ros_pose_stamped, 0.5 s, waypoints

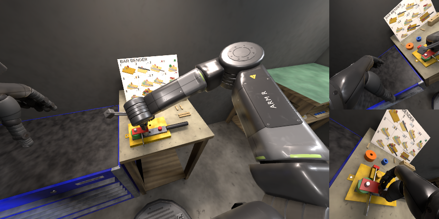R 451 -36 95, 1 0 -100, 97 -26 1, 14, tips 14 30 124, 24 59 126, 6 59 125, -10 43 55, -22 42 51. L 363 220 301, 0 -1 -100, -100 0 0, 96, tips 15 13 123, 21 -106 124, 4 -106 125, -12 -107 121, -28 -103 103. Base. Head -17 40. Camera 97 -24 519, 70 -23 -68, -29 -96 2
right_pose: {position: {x: 0.4505, y: -0.0358, z: 0.0955}, orientation: {x: 0.794, y: 0.608, z: 0.001, w: 0.003}}
right_gripper: {position: 0.0144}
right_thumb: {thumb_x: 0.0143, thumb_y: 0.0300, thumb_z: 0.1244}
right_index: {index_x: 0.0235, index_y: 0.0595, index_z: 0.1256}
right_middle: {middle_x: 0.0062, middle_y: 0.0594, middle_z: 0.1254}
right_ring: {ring_x: -0.0098, ring_y: 0.0435, ring_z: 0.0555}
right_little: {little_x: -0.0221, little_y: 0.0416, little_z: 0.0508}
left_pose: {position: {x: 0.3625, y: 0.2196, z: 0.3013}, orientation: {x: 0.707, y: -0.707, z: 0.004, w: 0.001}}
left_gripper: {position: 0.0960}
left_thumb: {thumb_x: 0.0146, thumb_y: 0.0126, thumb_z: 0.1227}
left_index: {index_x: 0.0209, index_y: -0.1055, index_z: 0.1242}
left_middle: {middle_x: 0.0037, middle_y: -0.1058, middle_z: 0.1248}
left_ring: {ring_x: -0.0124, ring_y: -0.1068, ring_z: 0.1212}
left_little: {little_x: -0.0277, little_y: -0.1032, little_z: 0.1029}
base: {forward: 0.0000, left: 0.0000, turn_left: 0.000}
head: {pan: -0.300, tilt: 0.700}

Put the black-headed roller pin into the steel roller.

right_pose: {position: {x: 0.4503, y: -0.0353, z: 0.0829}, orientation: {x: 0.794, y: 0.608, z: 0.002, w: 0.002}}
right_gripper: {position: 0.0001}
right_thumb: {thumb_x: 0.0163, thumb_y: 0.0420, thumb_z: 0.1204}
right_index: {index_x: 0.0223, index_y: 0.0529, index_z: 0.1236}
right_middle: {middle_x: 0.0062, middle_y: 0.0554, middle_z: 0.1234}
right_ring: {ring_x: -0.0099, ring_y: 0.0437, ring_z: 0.0554}
right_little: {little_x: -0.0217, little_y: 0.0416, little_z: 0.0508}
left_pose: {position: {x: 0.3625, y: 0.2194, z: 0.3013}, orientation: {x: 0.707, y: -0.707, z: 0.004, w: 0.001}}
left_thumb: {thumb_x: 0.0147, thumb_y: 0.0126, thumb_z: 0.1227}
left_index: {index_x: 0.0209, index_y: -0.1057, index_z: 0.1241}
left_middle: {middle_x: 0.0037, middle_y: -0.1059, middle_z: 0.1248}
left_ring: {ring_x: -0.0124, ring_y: -0.1061, ring_z: 0.1216}
left_little: {little_x: -0.0280, little_y: -0.1044, little_z: 0.1019}
